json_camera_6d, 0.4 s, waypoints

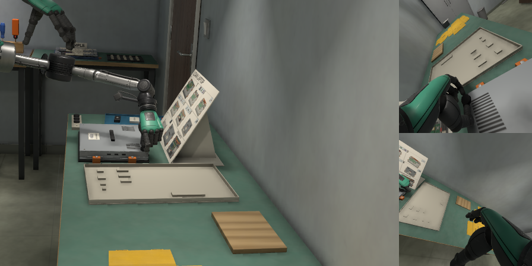R -389 -233 1488, -8 96 27, 99 10 -4, 96, tips 15 -12 123, 21 106 124, 4 106 125, -13 107 122, -28 104 102. L -188 61 1992, -8 96 28, -30 -30 91, 14, tips 17 -27 106, 18 -67 108, 7 -45 62, -10 -42 56, -22 -42 51. Base. Camera 658, 8 -96 -27
{"right": {"position": [-0.389, -0.233, 1.488], "rotation": [0.064, -0.269, 0.961, 0.995, 0.096, -0.039], "gripper": 0.096, "thumb": [0.015, -0.012, 0.123], "index": [0.021, 0.106, 0.124], "middle": [0.004, 0.106, 0.125], "ring": [-0.013, 0.107, 0.122], "little": [-0.028, 0.104, 0.102]}, "left": {"position": [-0.188, 0.061, 1.992], "rotation": [-0.951, 0.007, -0.308, -0.296, -0.295, 0.908], "gripper": 0.014, "thumb": [0.017, -0.027, 0.106], "index": [0.018, -0.067, 0.108], "middle": [0.007, -0.045, 0.062], "ring": [-0.010, -0.042, 0.056], "little": [-0.022, -0.042, 0.051]}, "base": [0.000, 0.000, 0.000]}

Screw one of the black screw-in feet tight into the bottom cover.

{"right": {"position": [-0.389, -0.233, 1.488], "rotation": [0.064, -0.268, 0.961, 0.995, 0.095, -0.039], "gripper": 0.096, "thumb": [0.015, -0.012, 0.123], "index": [0.021, 0.106, 0.124], "middle": [0.004, 0.106, 0.125], "ring": [-0.013, 0.107, 0.122], "little": [-0.028, 0.104, 0.102]}, "left": {"position": [-0.190, 0.060, 1.993], "rotation": [-0.564, 0.184, -0.805, -0.822, -0.224, 0.524], "gripper": 0.016, "thumb": [0.017, -0.025, 0.106], "index": [0.017, -0.069, 0.108], "middle": [0.007, -0.043, 0.071], "ring": [-0.010, -0.041, 0.062], "little": [-0.021, -0.040, 0.055]}, "base": [0.000, 0.000, 0.000]}
